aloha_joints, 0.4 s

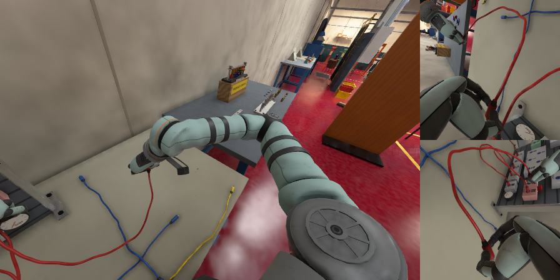R joints 79 62 -59 126 85 -79 17, 487 -104 157, 46 -25 -85, 20 96 -17, 3, tips 15 27 91, 15 48 92, 6 38 54. L joints 66 74 -42 127 97 -78 1, 488 186 180, 45 25 -86, -21 96 17, 3, tips 15 -27 90, 16 -48 92, 6 -38 54. Torso joints 200. Base. Head -38 31. Camera 162 -56 530, 57 -52 -63, -60 -79 11
[1.148, 1.300, -0.733, 2.220, 1.685, -1.365, 0.018, 0.04, 0.015, -0.027, 0.090, 0.016, -0.048, 0.092, 0.006, -0.038, 0.054, 1.376, 1.080, -1.026, 2.203, 1.486, -1.386, 0.296, 0.04, 0.015, 0.027, 0.091, 0.015, 0.048, 0.092, 0.006, 0.038, 0.054, 0.200, 0.000, 0.000, 0.000, -0.656, 0.541]

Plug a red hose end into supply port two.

[1.153, 1.296, -0.735, 2.221, 1.684, -1.370, 0.025, 0.00, 0.015, -0.031, 0.089, 0.016, -0.044, 0.089, 0.006, -0.038, 0.054, 1.373, 1.085, -1.024, 2.206, 1.485, -1.383, 0.294, 0.00, 0.015, 0.031, 0.089, 0.016, 0.044, 0.090, 0.006, 0.038, 0.053, 0.200, -0.034, 0.111, 0.159, -0.656, 0.541]
